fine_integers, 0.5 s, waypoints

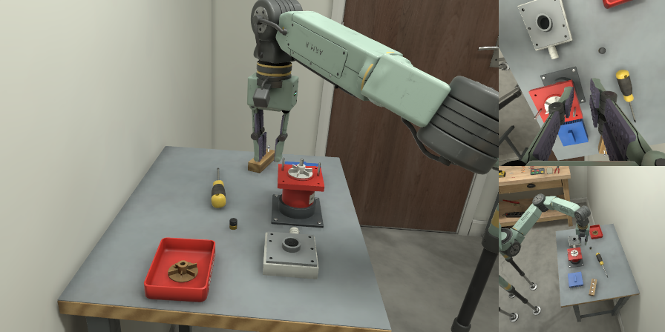R 702 -93 161, -1 0 -100, 91 -41 -1, 24. Base. Camera 820 630 473, -10 -90 -43, -100 9 4
70189,-9274,16150,-26377,-17001,126,2427,0,0,0

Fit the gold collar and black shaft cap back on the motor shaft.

77150,-6339,5674,-26395,-17007,10,2426,16,-10,0
